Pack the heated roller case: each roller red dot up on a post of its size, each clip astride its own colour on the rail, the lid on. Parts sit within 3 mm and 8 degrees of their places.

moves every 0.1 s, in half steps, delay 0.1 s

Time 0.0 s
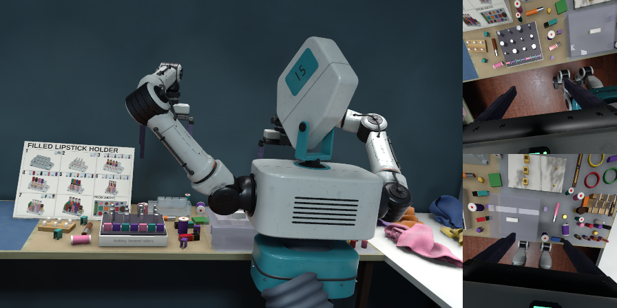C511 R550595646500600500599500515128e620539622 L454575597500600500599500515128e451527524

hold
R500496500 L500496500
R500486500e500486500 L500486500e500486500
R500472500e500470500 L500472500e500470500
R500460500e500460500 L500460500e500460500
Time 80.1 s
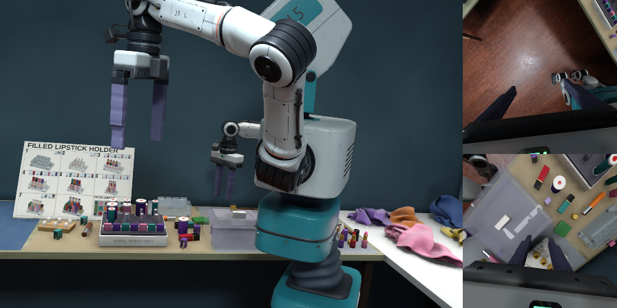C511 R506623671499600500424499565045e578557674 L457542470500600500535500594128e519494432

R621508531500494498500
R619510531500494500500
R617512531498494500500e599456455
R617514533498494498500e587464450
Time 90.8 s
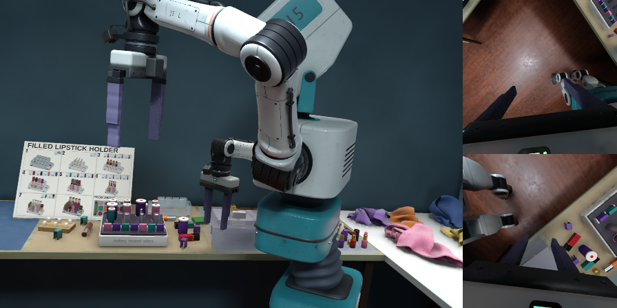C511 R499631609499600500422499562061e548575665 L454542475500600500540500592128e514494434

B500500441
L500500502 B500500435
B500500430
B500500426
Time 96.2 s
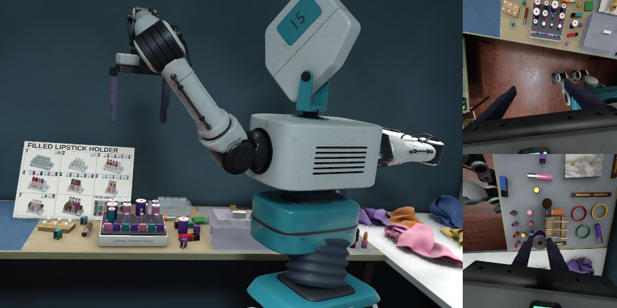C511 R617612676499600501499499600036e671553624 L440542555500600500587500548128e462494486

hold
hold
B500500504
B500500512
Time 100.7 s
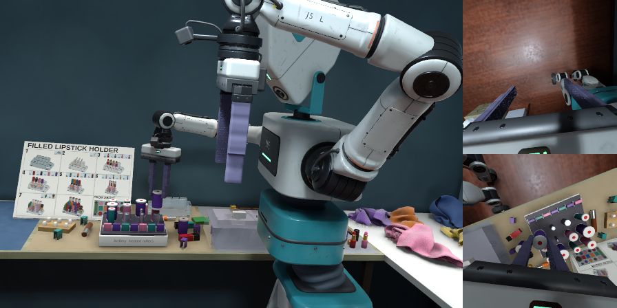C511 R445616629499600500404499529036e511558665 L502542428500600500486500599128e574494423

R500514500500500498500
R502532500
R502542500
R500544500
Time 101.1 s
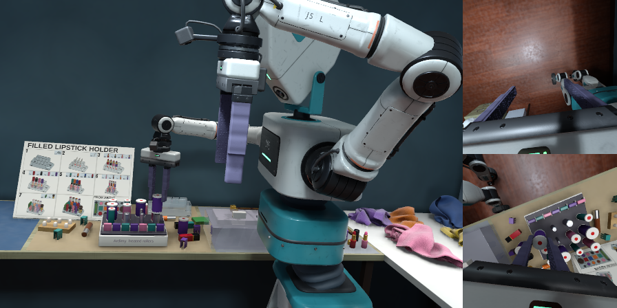C511 R446621629500600500404500529036e511559665 L502542428500600500486500599128e574494423

R500542500
R500538500
R500530500
R500524500500500500510
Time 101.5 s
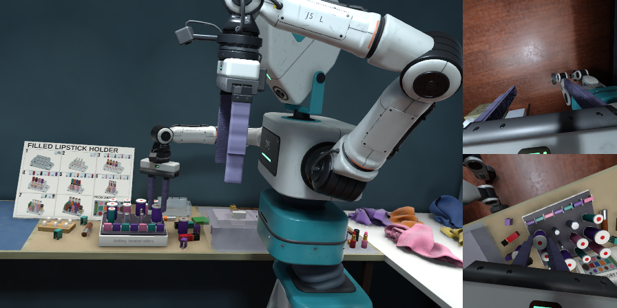C511 R446629629500600500404500529036e512561665 L502542428500600500486500599128e574494423

R500516500
R500508500
hold
hold
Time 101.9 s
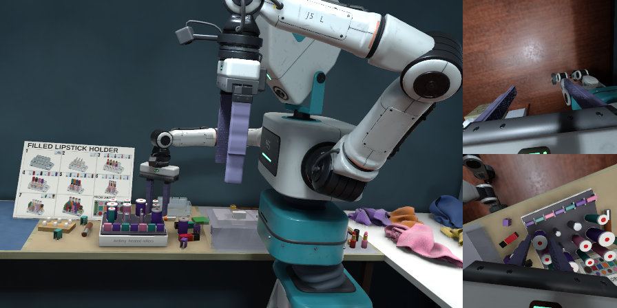C511 R446632629500600500404500529046e511562664 L502543428500600500486500599128e574494423

R500500500
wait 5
R502500500
hold
hold
hold
R500474502
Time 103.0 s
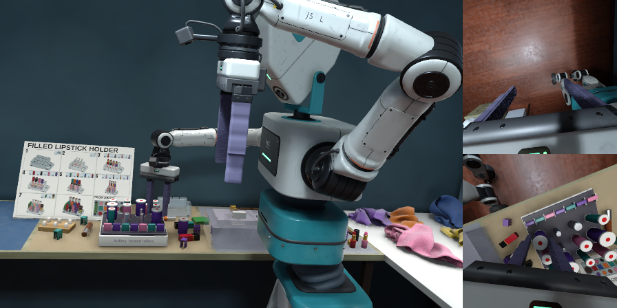C511 R446633629500600500404500529046e512562665 L502542428500600500486500599128e574494423

R496450508500500502500
R483444534
R466452563500502500500
R454474587
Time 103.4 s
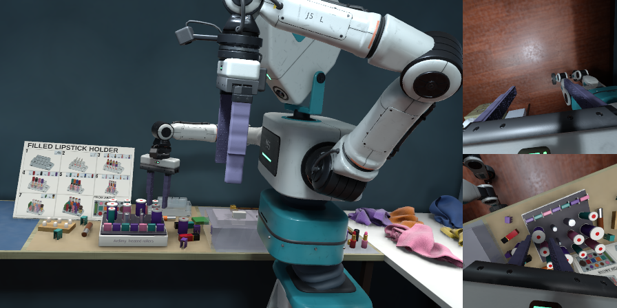C511 R444624632499600500404499529046e512560665 L502543427500600500486500599128e574494423

R447496599500502500489
R445516600
R447528597
R460546575502502502500
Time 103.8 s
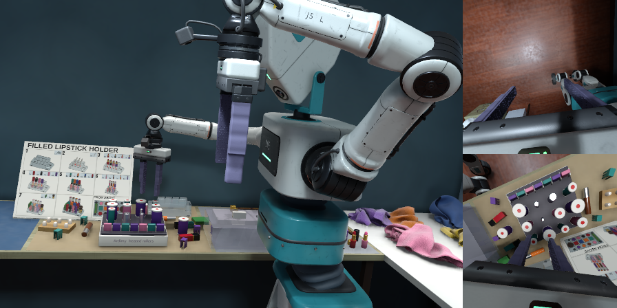C511 R433622653500600499405500531045e507561663 L502542428500600500486500599128e574494423

R471558551
R481550533e480510487
R489532520e490502494
R496514508
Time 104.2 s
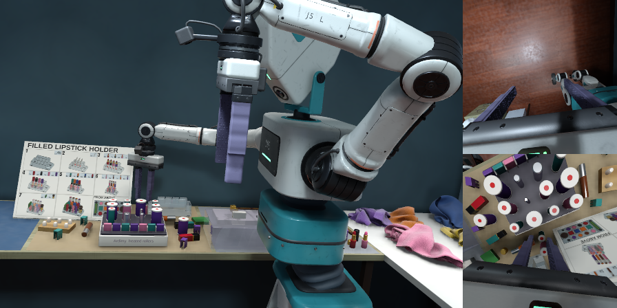C511 R426632665500600498405501532035e501564658 L502542428500600500486500599128e574494423

hold
hold
hold
hold
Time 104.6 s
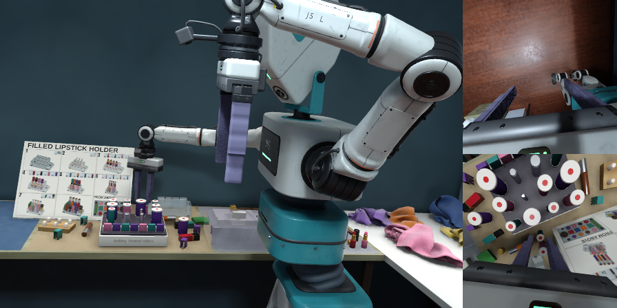C511 R426634666499600499405500532035e501564658 L502543428500600500486500599128e574494423

R498518502502500498500
R498534504
R498542502
R500542500500500500465
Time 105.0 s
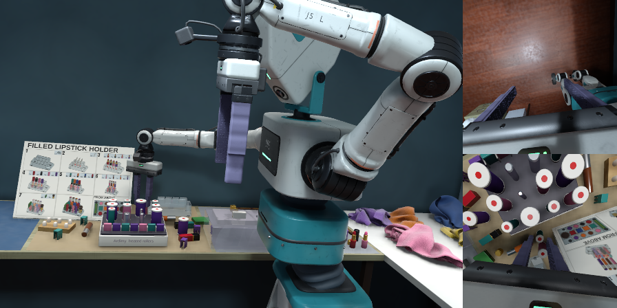C511 R425639667500600500405500532035e500565657 L502543428500600500486500599128e574494423

R500528498
R500514500
hold
hold
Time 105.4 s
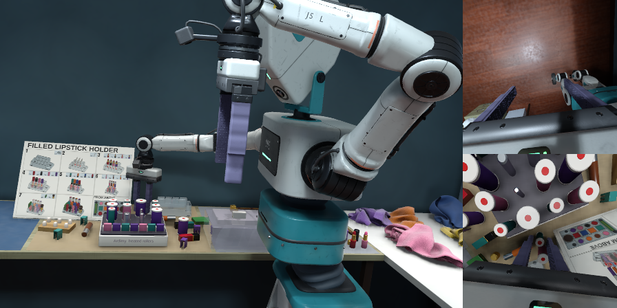C511 R425644667500600500405500532029e499568656 L502542428500600500486500599128e574494423

hold
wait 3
R500476500
R500450498
R502426492
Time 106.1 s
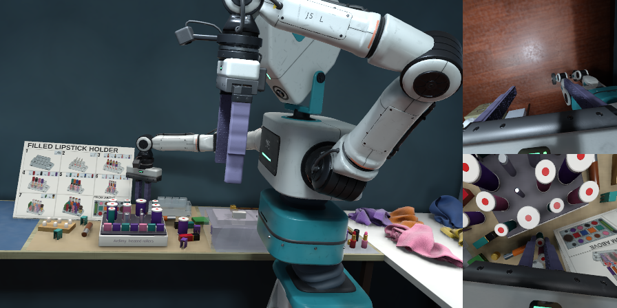C511 R425642667500600500405500532021e500567657 L502542428500600500486500599128e574494423

R504410484
R505400474500500500500
R507402460
R512428434498498500500
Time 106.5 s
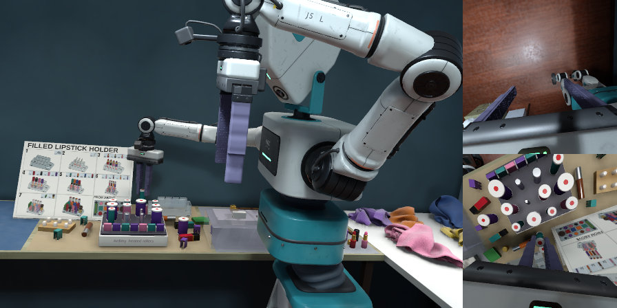C511 R426623663499600500405499532021e501561659 L502542428500600500486500599128e574494423

R514460414
R515490412498498498500e500498500
R512512420498496498500
R508518444
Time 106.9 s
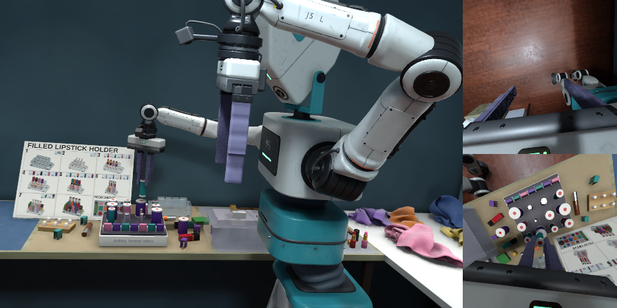C511 R429613647499600501405499530021e502559660 L502543428500600500486500599128e574494423

R505518466
R502510484
hold
hold
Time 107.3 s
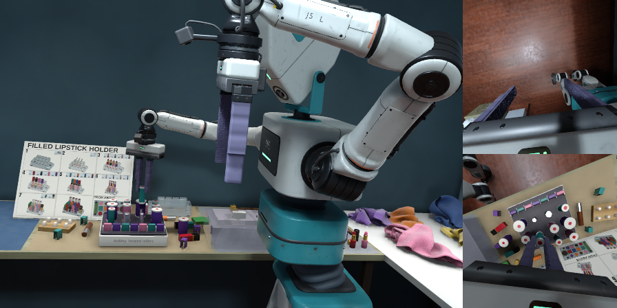C511 R430616638499600500404499529021e502561660 L502542428500600500486500599128e574494423

hold
hold
R500518502
R498536502
R498544500
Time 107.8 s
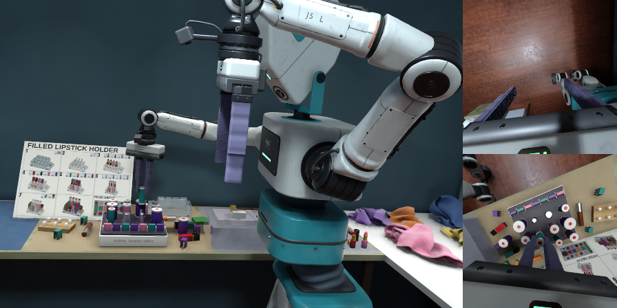C511 R430617638500600500404500529021e502561660 L502542428500600500486500599128e574494423

R500544500
R500540500
R500538500
R500532500
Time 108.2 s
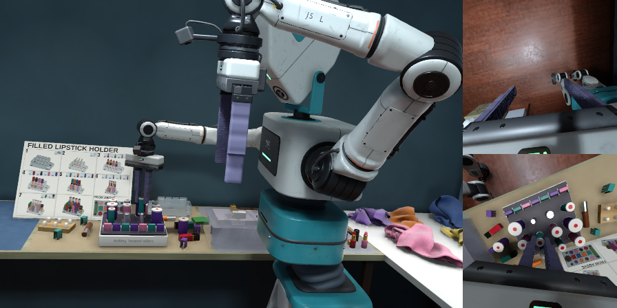C511 R430627638500600500404500529021e503564659 L502542428500600500486500599128e574494423

R500524500500500500510
R500516500
R500510500
hold
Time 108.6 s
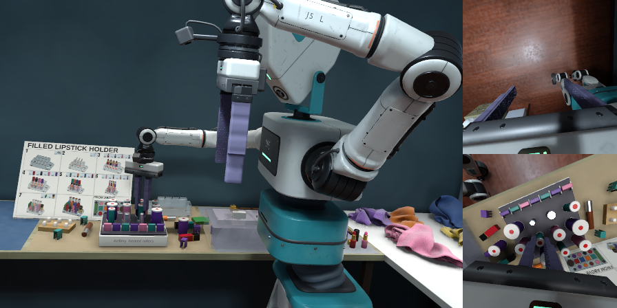C511 R430632638500600500404500529021e503565659 L502542428500600500486500599128e574494423

hold
hold
hold
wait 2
R500472500
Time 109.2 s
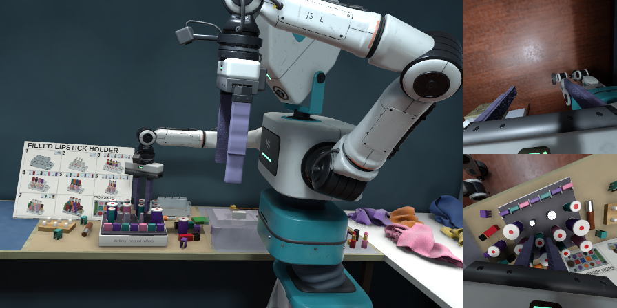C511 R430633638500600500404500529031e503565659 L502542428500600500486500599128e574494423

R504442500
R522422505
R546418509500502500500
R580454514
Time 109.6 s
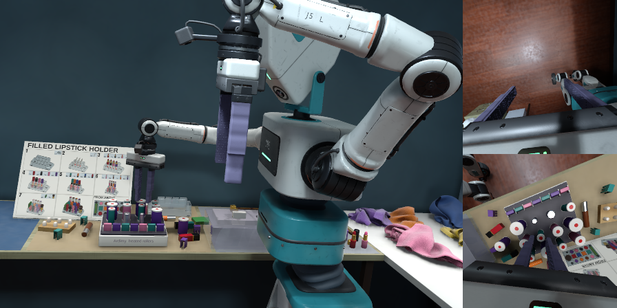C511 R432622639499600500404499529031e504562661 L502543427500600500486500599128e574494423

R608500517498502500530
R616532517498502498500
R610548517
R590562513
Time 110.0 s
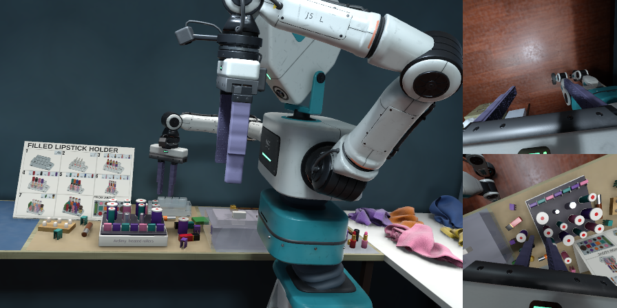C511 R453619642498600500405498531031e524552670 L502542428500600500486500599128e574494423

R566566510498502498500
R536554505
R514536502
R504518500
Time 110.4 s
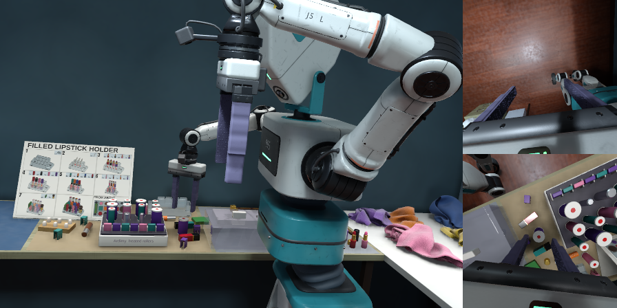C511 R468632645499600499405499532061e535544672 L502542428500600500486500599128e574494423

hold
hold
hold
hold
R500514502502500500500
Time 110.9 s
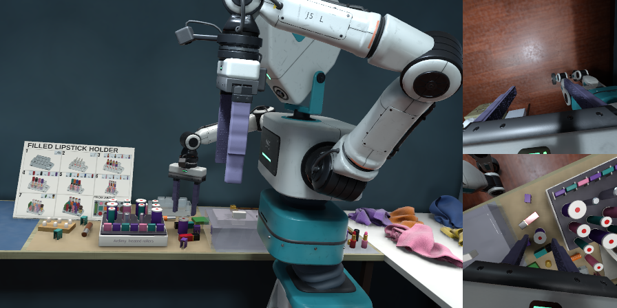C511 R468634645500600499405500532061e535544671 L502542428500600500486500599128e574494423

R502530504
R502540502
R500542500500500500460
R500528500500500500460
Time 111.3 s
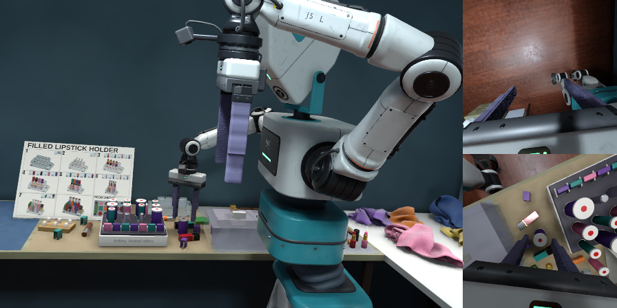C511 R468641645500600500405500532061e534545671 L502542428500600500486500599128e574494423

R500512500500500500460
R500504500
R500502500500500500460
R500500500500500500490
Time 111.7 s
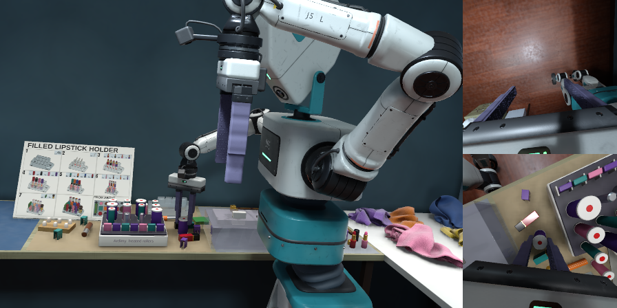C511 R468644645500600500405500532036e532547671 L502542428500600500486500599128e574494423

R500500500500500500490
R500500500500500500490
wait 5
R498474500
R496446498
R482420491500502500500
R462406483500506500500
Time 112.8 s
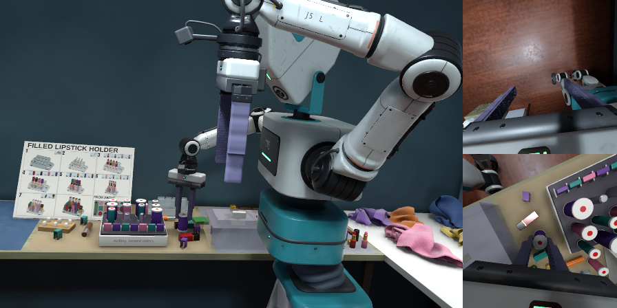C511 R468638645500600500405500532035e534545671 L502542428500600500486500599128e574494423

R443404474500508500500
R429410470500510500500
R415428462500512498500e405554477
R403450457500514500500e387548461
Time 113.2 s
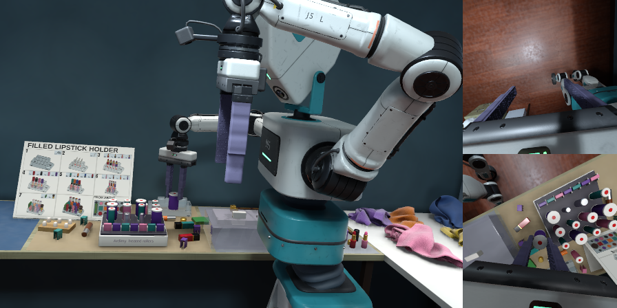C511 R456617640499600500407499537035e526551670 L502542428500600500486500599128e574494423

R393476453502514500500e387542449
R393502451500516502500e392534439
R405518455500514502500e414524442
R421524464502512502500
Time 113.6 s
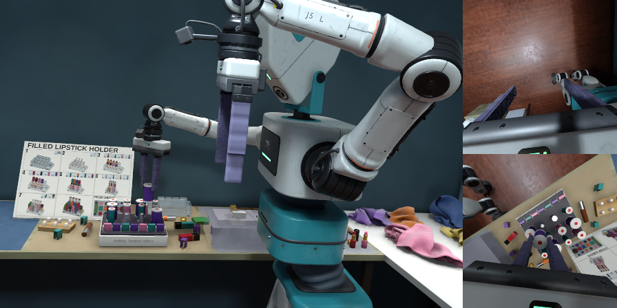C511 R434611629501600499412501547035e501560659 L502542428500600500486500599128e574494423

R445520476
R466514487500504504500
R484506494
hold
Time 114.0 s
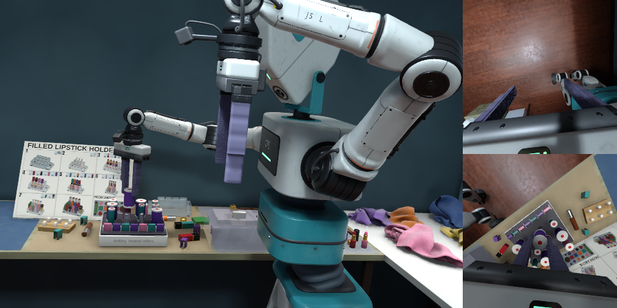C511 R421615624500600499415500553035e490563650 L502543427500600500486500599128e574494423

hold
hold
hold
R498518500500500498500
R498536500
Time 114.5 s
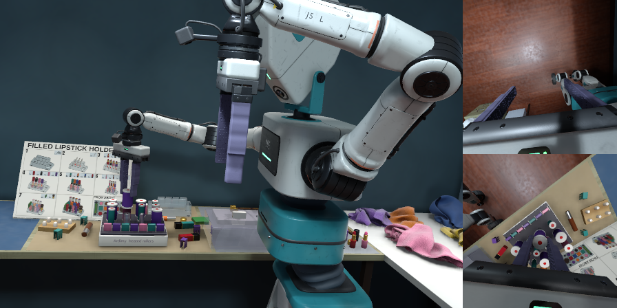C511 R421615623499600499415499553035e490563650 L502542428500600500486500599128e574494423

R500544498
R500546498
R500542500
R500538500
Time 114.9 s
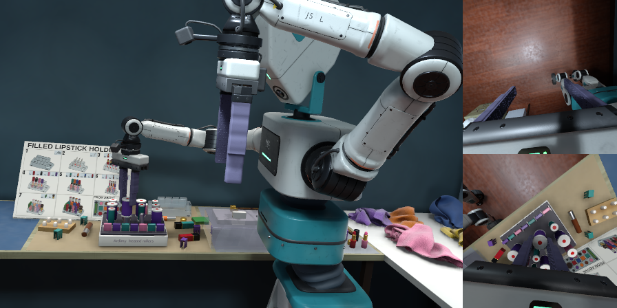C511 R421624623500600499415500553035e491566650 L502542428500600500486500599128e574494423

R500532500
R500524500500500500511
R500514500
R500508500
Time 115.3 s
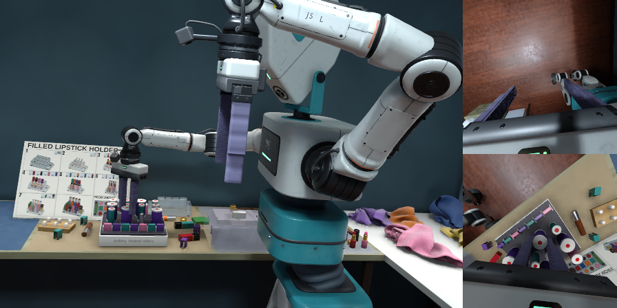C511 R421632623500600499415500553035e491569649 L502542428500600500486500599128e574494423

R500506500
hold
hold
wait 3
R500476500
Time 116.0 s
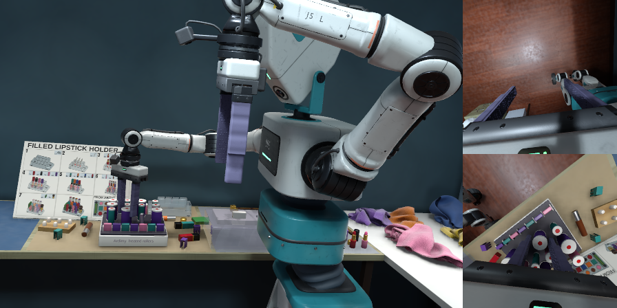C511 R421633623500600499415500553046e491569649 L502542428500600500486500599128e574494423

R500448502502502500500
R502424512502508500500
R503416530500516500500
R506444562500534500500
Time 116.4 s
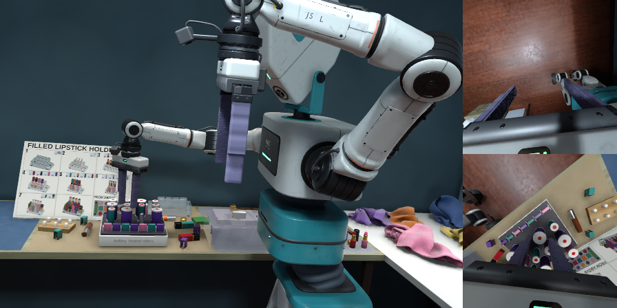C511 R421622624500600500417499555046e491566650 L502543428500600500486500599128e574494423

R509480592500552500507
R509500606498558500500
R509506606498560500500e523486523
R511510606500560500500
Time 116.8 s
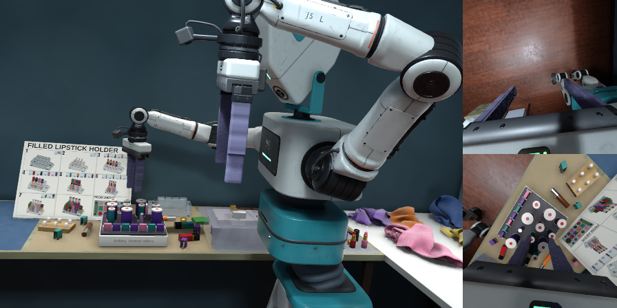C511 R422615642499600499440500580046e496563655 L502542428500600500486500599128e574494423

R509516604502558500500
R509538598502554500500
R507558588500550500500
R506564572500540500500
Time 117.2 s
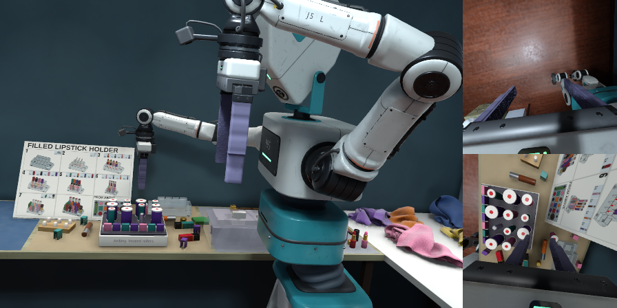C511 R424620665499600499481501598053e499561657 L502542428500600500486500599128e574494423

R503560552502530500500
R501544530502518500500
R500528512
R500514502
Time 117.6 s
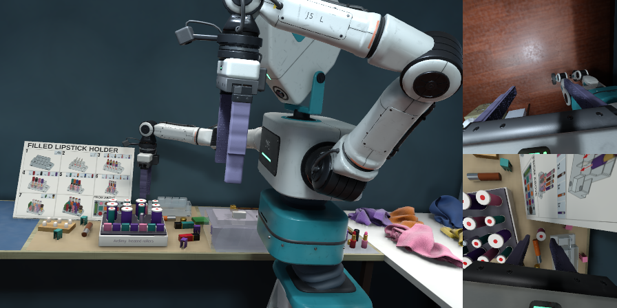C511 R426632677500600499506501600053e497565656 L502542428500600500486500599128e574494423

hold
hold
hold
hold
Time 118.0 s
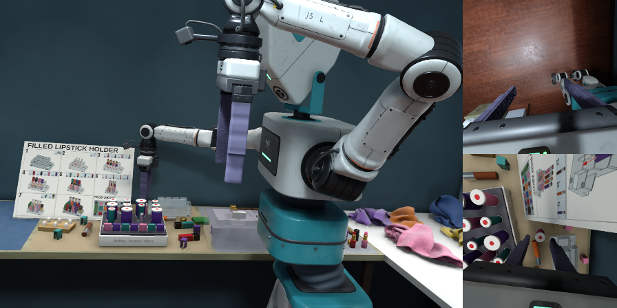C511 R426634678500600499506501600053e497565656 L502542428500600500486500599128e574494423

R498516502502500500500
R498532504
R500540502
R498540500500500500460
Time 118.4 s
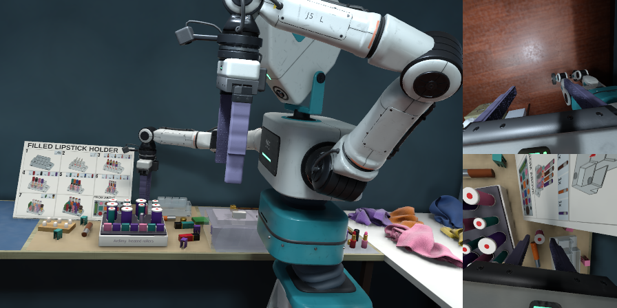C511 R425639678500600500506500600053e497567655 L502543428500600500486500599128e574494423

R500528500500500500460
R500514500502500500460
hold
hold
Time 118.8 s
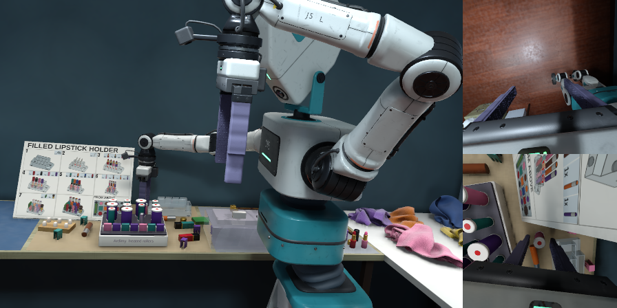C511 R425644678500600501506499600045e496569654 L502542428500600500486500599128e574494423

R500500500498500500466
hold
hold
hold
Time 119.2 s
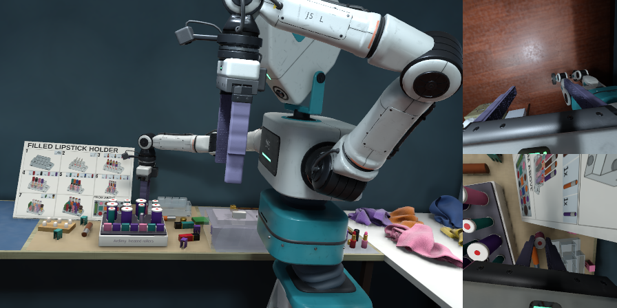C511 R425644678500600500506500600028e496569653 L502542428500600500486500599128e574494423

R500474500
R500444494
R505420478498498500500
R507406458498494500500e523466525
